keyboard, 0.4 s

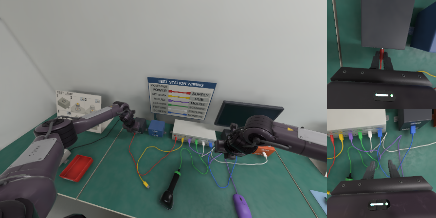R 296 529 296, 8 94 34, 98 0 -22, 36. L -216 661 531, 5 98 20, 98 -1 -21, 11. Base. Camera 709, 0 63 77, 100 0 0

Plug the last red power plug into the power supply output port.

R> s1 L> d4 r1 w16 x10
